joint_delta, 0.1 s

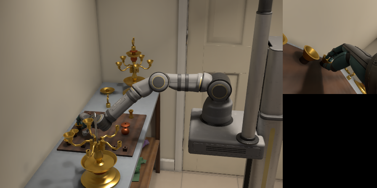R joints -1 80 22 55 -121 59 126, 722 -3 40, 44 -36 -82, 63 -53 57, 14, tips 12 26 105, 20 53 106, 5 53 105. Torso joints 490. Base. Camera 146 1336 857, 17 -89 -42, -98 -18 -2

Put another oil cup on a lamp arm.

R499502500498500500500492t500505500i500495500m500496500 B500500500
